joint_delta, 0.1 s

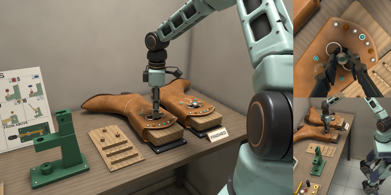R joints 54 49 41 91 -37 54 -42, 521 -240 906, 1 0 -100, -66 75 0, 26. Torso joints 378. Base. Camera -22 380 1345, 63 -65 -42, -72 -69 0

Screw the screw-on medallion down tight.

R458477433498562480734474 B500500500
